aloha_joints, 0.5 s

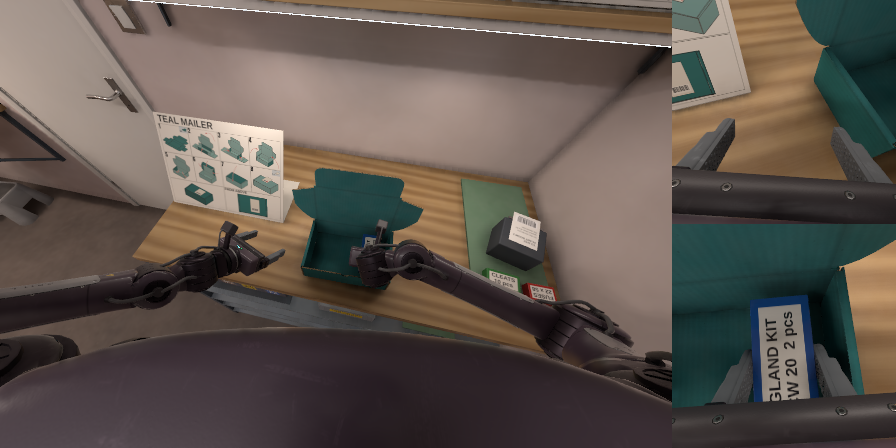R joints 24 37 -63 115 -40 -80 114, 416 -84 58, 53 -8 -85, -14 -99 0, 55. L joints 48 83 -103 125 11 -18 62, 420 215 95, 66 -40 -64, -53 -85 -2, 95. Torso joints 875. Base. Head 3 58. Camera 123 4 691, 53 2 -85, 4 -100 0
[0.845, 1.444, -1.796, 2.176, 0.186, -0.316, 1.075, 0.87, 0.417, 0.644, -1.107, 2.012, -0.697, -1.397, 1.996, 0.50, 0.875, 0.000, 0.000, 0.000, 0.044, 1.011]

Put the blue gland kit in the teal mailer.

[0.845, 1.444, -1.796, 2.176, 0.185, -0.316, 1.075, 0.87, 0.575, 0.676, -1.362, 1.929, -0.534, -1.299, 2.027, 0.63, 0.875, 0.000, 0.000, 0.000, 0.044, 1.011]
